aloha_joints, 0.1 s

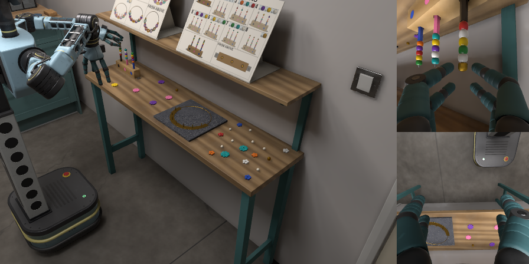R joints 64 111 -28 136 125 -108 -54, 251 -350 1071, 0 0 -100, 0 100 0, 112, tips 19 -66 131, 19 66 131, -19 66 131, -19 -66 131. L joints 80 57 -85 98 -105 26 101, 650 163 976, 72 -51 -47, 58 81 -1, 26, tips 19 21 131, 19 -21 131, -19 -20 131, -19 20 131. Torso joints 633. Base. Camera -286 -1594 1706, 54 61 -58, 75 -66 1
[1.404, 0.998, -1.484, 1.702, -1.833, 0.451, 1.763, 0.23, 0.019, 0.021, 0.131, 0.019, -0.021, 0.131, -0.019, -0.020, 0.131, -0.019, 0.020, 0.131, 1.120, 1.931, -0.484, 2.366, 2.182, -1.890, -0.944, 1.00, 0.019, -0.066, 0.131, 0.019, 0.066, 0.131, -0.019, 0.066, 0.131, -0.019, -0.066, 0.131, 0.633, 0.000, 0.000, 0.000]

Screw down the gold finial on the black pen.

[1.373, 0.990, -1.451, 1.768, -2.148, 0.532, 2.098, 0.23, 0.019, 0.021, 0.131, 0.019, -0.021, 0.131, -0.019, -0.021, 0.131, -0.019, 0.021, 0.131, 1.121, 1.932, -0.485, 2.366, 2.182, -1.890, -0.945, 1.00, 0.019, -0.066, 0.131, 0.019, 0.066, 0.131, -0.019, 0.066, 0.131, -0.019, -0.066, 0.131, 0.633, 0.000, 0.000, 0.000]
